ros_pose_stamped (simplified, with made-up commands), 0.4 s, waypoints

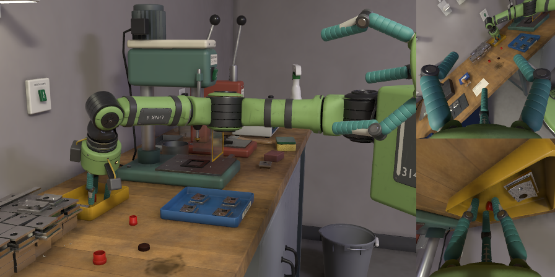R 562 -526 904, -1 -43 -90, 83 51 -25, 28. L 440 102 1207, 29 -94 -20, -96 -29 0, 102. Camera 819 495 1251, -46 -86 -21, -88 47 0
right_pose: {position: {x: 0.5625, y: -0.5257, z: 0.9039}, orientation: {x: 0.456, y: 0.862, z: -0.196, w: 0.097}}
right_gripper: {position: 0.0283}
left_pose: {position: {x: 0.4404, y: 0.1020, z: 1.2067}, orientation: {x: 0.621, y: -0.461, z: 0.511, w: 0.376}}
left_gripper: {position: 0.1020}

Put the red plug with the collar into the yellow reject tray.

right_pose: {position: {x: 0.5628, y: -0.5130, z: 0.9494}, orientation: {x: 0.457, y: 0.863, z: -0.195, w: 0.097}}
right_gripper: {position: 0.0513}
left_pose: {position: {x: 0.4405, y: 0.1019, z: 1.2067}, orientation: {x: 0.621, y: -0.461, z: 0.511, w: 0.376}}
